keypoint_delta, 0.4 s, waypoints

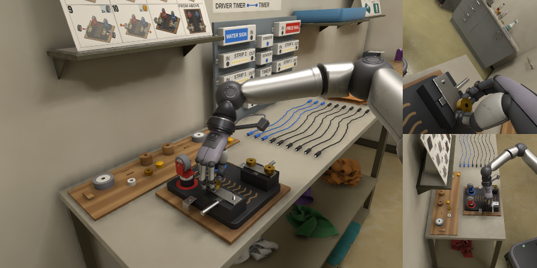R 14 350 514, 1 100 1, -58 2 -82, 19, tips 13 25 104, 20 56 106, 5 56 105, -8 34 50. Base. Camera 426, -2 40 92, 100 5 0

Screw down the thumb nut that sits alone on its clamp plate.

R500499500499500465497499529t501510497i499494498m500493498r500501498 B500500500
